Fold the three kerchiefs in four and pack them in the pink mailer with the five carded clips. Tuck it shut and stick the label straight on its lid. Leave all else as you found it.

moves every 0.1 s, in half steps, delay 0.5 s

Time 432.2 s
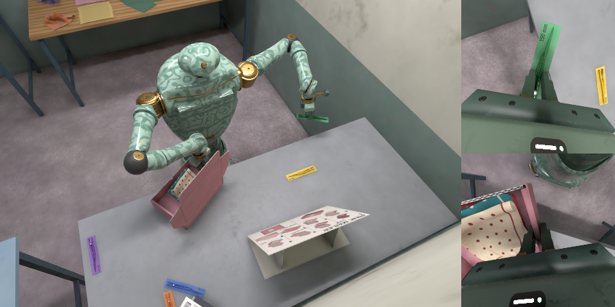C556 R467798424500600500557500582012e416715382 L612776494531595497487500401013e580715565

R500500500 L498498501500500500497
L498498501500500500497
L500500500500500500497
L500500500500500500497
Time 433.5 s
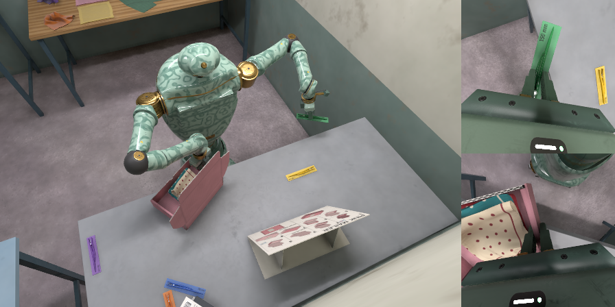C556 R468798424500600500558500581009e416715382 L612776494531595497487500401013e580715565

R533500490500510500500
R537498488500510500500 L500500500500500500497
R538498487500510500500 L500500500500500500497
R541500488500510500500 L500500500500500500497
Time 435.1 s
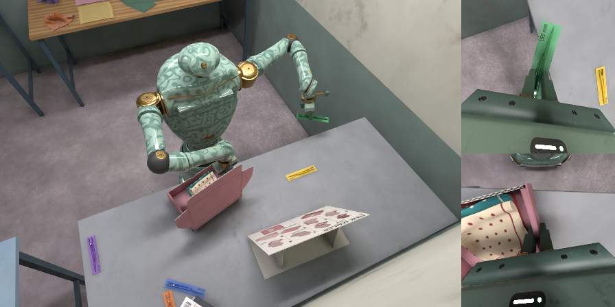C556 R497798414500600500579500561009e436719385 L612776494531595497487501401013e580714565

R538500487500510500500
R537500490499510498500
R536500491499510498500
R533498490500510500500
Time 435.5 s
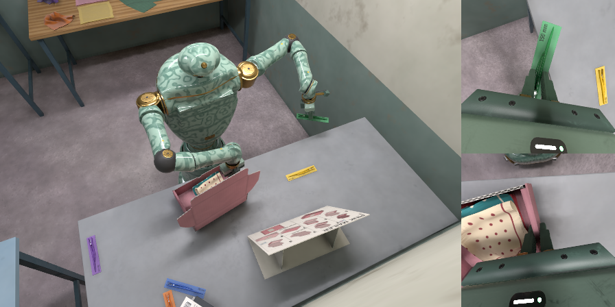C556 R507798410500600500585500553009e443720388 L612776493531595497487501401013e581714565

R531498491500510500500
R528498492499508498500
R523498493499508498500
R523498493500506500500
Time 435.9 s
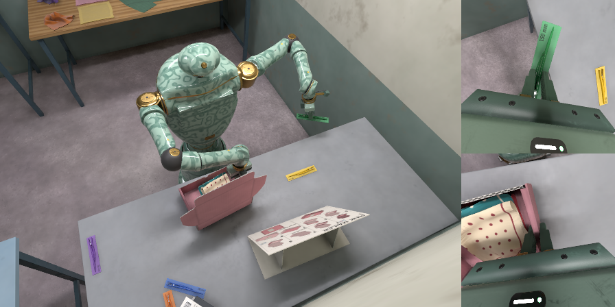C556 R514798408500600500588500547009e448721390 L612776493531595497487501401013e581714565

R521500493500506500500
hold
L498500501500500500497
R500498500 L498498501500500500497
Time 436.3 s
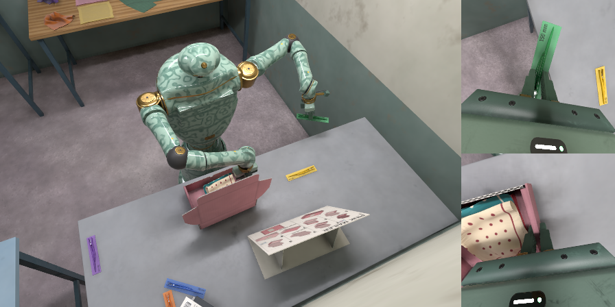C556 R521798406500600500591500541009e454722393 L612776493531595497487501401013e581714565

L498498501500500500497
L500500500500500500497
L500500500500500500497
hold
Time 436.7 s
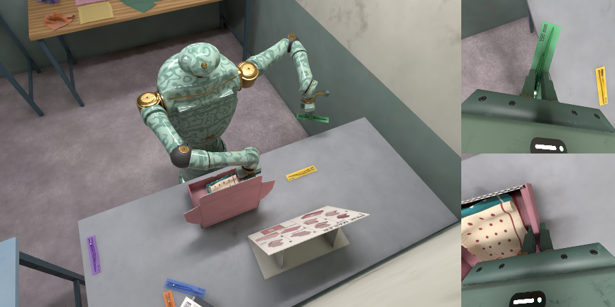C556 R523798405500600500592500538009e456723394 L612776493531595497487501401013e581714565

hold
R500500500500500500519 L500500500500500500497
hold
L500500500500500500497
L499498503500500500497
R498494501 L498498501500500500497
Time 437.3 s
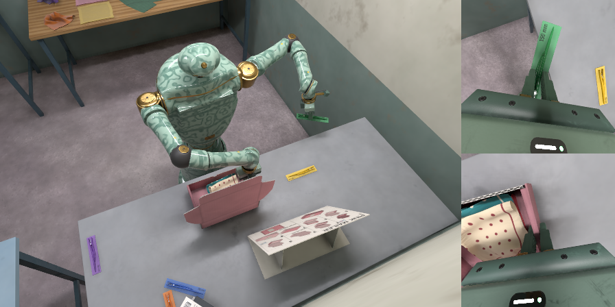C556 R523798405500600500592500538009e456723394 L612776493530595497487501401013e581714565

R498488501 L500500500500500500497
R497476499 L500500500500500500497
R497460499
R498444501500500500503
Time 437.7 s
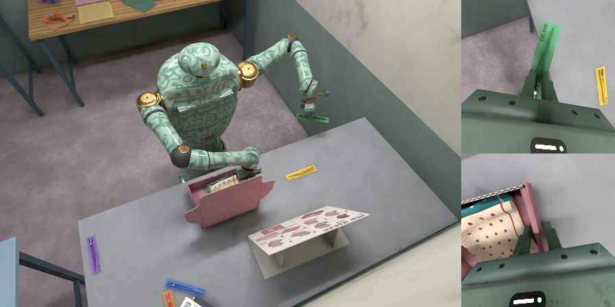C556 R524798405500600500593500538028e456723394 L612776493530595497487501401013e580714565

R496432502
R496440502 L500500500500500500497
R498468501 L500500500500500500497
L500500500500500500497
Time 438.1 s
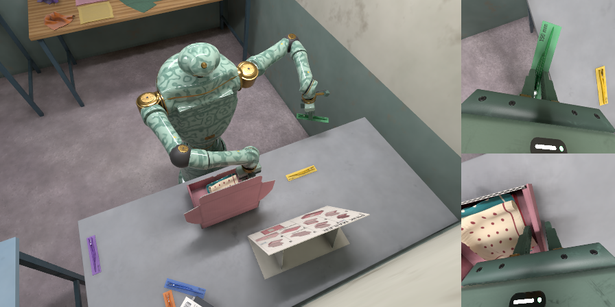C556 R523795405500600500592500538028e455720394 L612776494530595497487501401013e580714565

hold
hold
hold
hold
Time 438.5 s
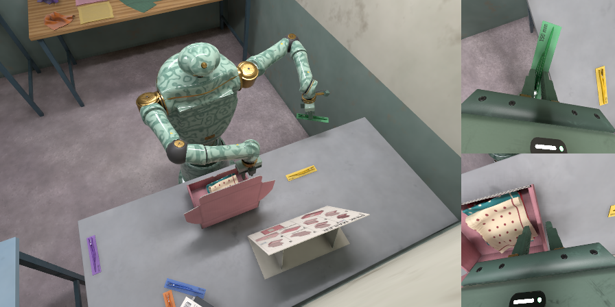C556 R523783405500600500592500538031e454713394 L612776494530595497487501401013e580714565

R468482494500510500500 L485500476500516500497
R435464488500520500500 L469500453500530500497
R417458482500526500500 L460498440499538498500
R417462482500526500500e417478471 L463498441497538499500
R417470480500528500500e415484474 L465500446498538501500
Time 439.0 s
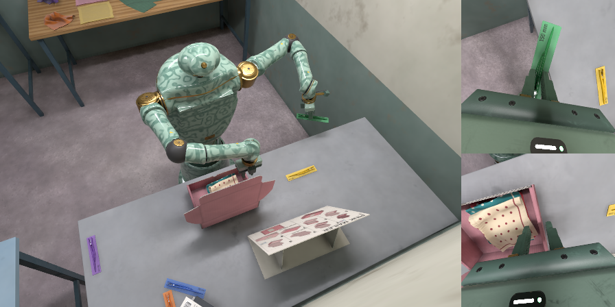C556 R523783405500600500592500538031e454713394 L612776494530595497487501401013e580714565

R418480477500528500500e419494479 L467500449498536501500
R416488473500532500500 L469498453500536500500
R416492472498536501500 L470498455500534500500
R416496469497538499500 L472500458500532500500
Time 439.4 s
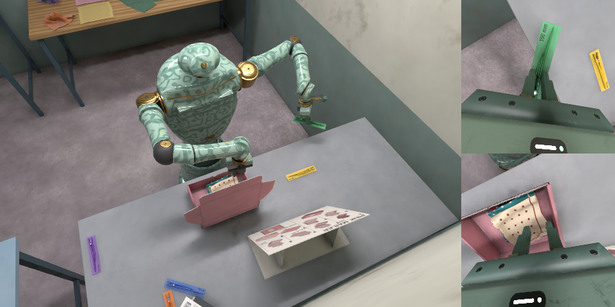C556 R508775402501600500597500523031e439708388 L605776483529595489464501407013e585716560

R415496470497538499500 L473500460498532501500
R414496468499538498500 L474500459498532501500
R412496469499538498503 L475498461500532500500
R412498469499538498500 L476500463500532500500
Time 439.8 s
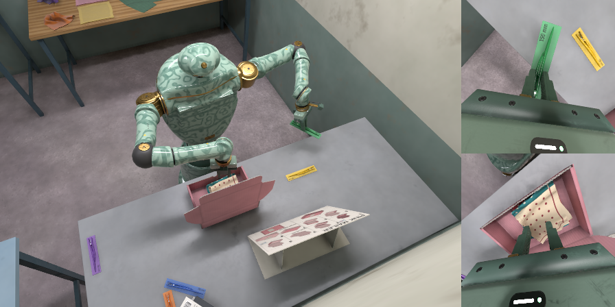C556 R491772398501600499600499500031e421707384 L599776472525595482441500419013e589719554

R414498468497538499500 L475500465500532500500
R414498468497538499500 L475500465500532500500
R415498470497536499500 L475498465500530500500
R416500469497536499500 L474498466498532501500
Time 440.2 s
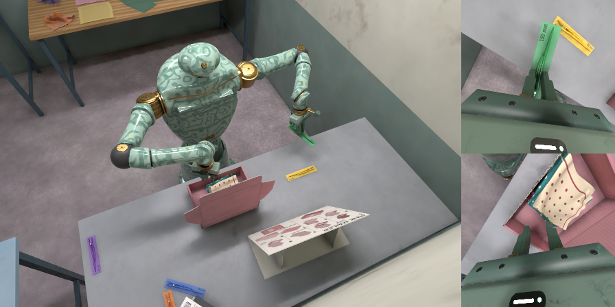C556 R473772391503600498596497473031e401707384 L594776464520595477424500435013e592721548

R417500471500538500500 L469498466498532501500
R420498471499538498500 L470500468500532500500
R422498471497538499500 L467500467499532498500
R424500471496536497500 L466500468500532500500
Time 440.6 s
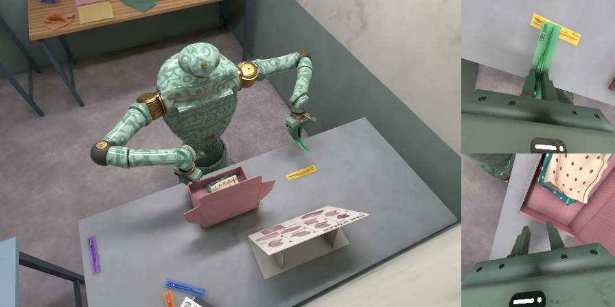C556 R455771385503600495585495448034e382710390 L589776457514595473411500454013e595723542

R424502471498536496503 L464498469500530500497
R428502470497536495500 L464498469500530500500e509506466
R431504470497538495500 L464498469498530501497e507500461
R431506470497538495500 L463498472498532501497e505504461
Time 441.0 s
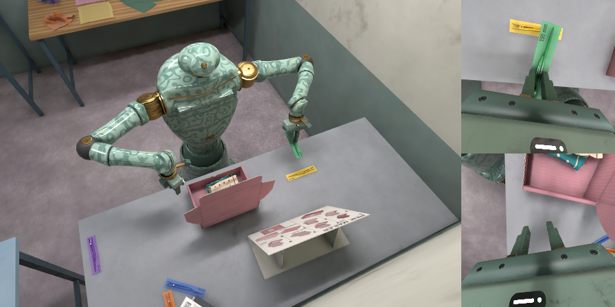C556 R438771379503600494568493427034e367713398 L582776449508595470403500476013e597726535

R431506470497536495500 L461498473500532500500
R433506470496536493500 L458496472500530500500
R434508469496536493500 L458496472500530500500
R436510468497538495500 L458496472500532500500
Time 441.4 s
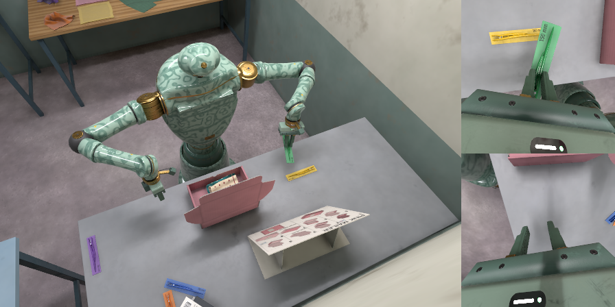C556 R423772373505599491546489412037e355718408 L575776443501595469400500498013e599727527

R436512468499538494503 L458498470498532501500
R436512468499536494500 L455498469498530501500
R437510469497536495500 L453498470500530500500
R437512469497538495500 L453496470500530500500
